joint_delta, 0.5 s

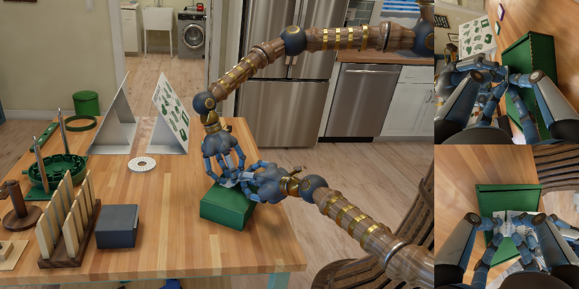R joints 10 86 -119 59 -56 75 101, 702 -5 99, -38 11 -92, -42 86 28, 35, tips 0 -25 176, 30 1 179, 0 30 179, -27 3 177. L joints 71 50 -121 117 8 -26 89, 642 27 114, 65 -63 -41, -73 -38 -57, 20, tips 0 21 178, 24 0 178, 0 -19 178, -15 0 179. Torso joints 392. Base. Camera 655 959 748, 9 -87 -48, -99 -13 5

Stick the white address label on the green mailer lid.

R494491498486502506494510t500489505i500500499m501500500r494494503 L498502501500502500501503t500500500i498500501m500497501r488500500 T499 B500500500
